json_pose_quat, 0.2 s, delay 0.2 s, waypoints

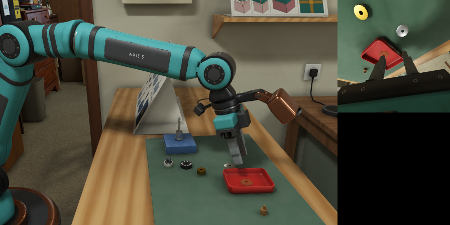R 959 -125 67, 31 -7 -95, 27 96 1, 40. Base. Camera 901 -863 450, -16 92 -35, 99 17 0
{"arm": {"position": [0.959, -0.125, 0.067], "rotation": [0.161, 0.136, 0.977, -0.015], "gripper": 0.040}, "base": [0.000, 0.000, 0.000]}

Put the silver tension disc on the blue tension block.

{"arm": {"position": [0.951, -0.107, 0.069], "rotation": [0.118, 0.211, 0.970, -0.010], "gripper": 0.043}, "base": [-0.001, 0.000, 0.000]}
